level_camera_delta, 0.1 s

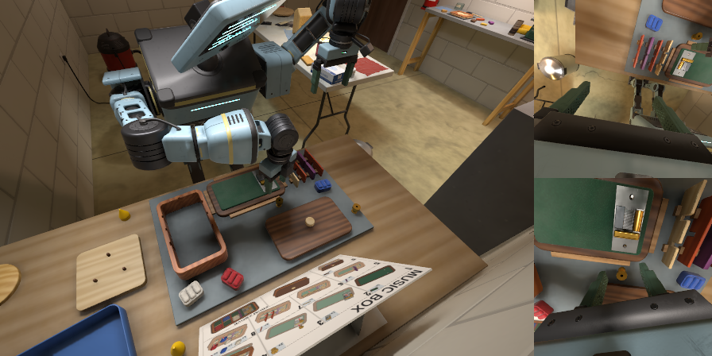R 47 588 480, -1 100 1, 68 0 73, 56. L 211 378 715, 0 100 0, -89 0 -45, 110. Base. Camera 681, 3 76 65, 100 -3 0

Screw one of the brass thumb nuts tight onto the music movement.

R511511478500484500500 L500500500
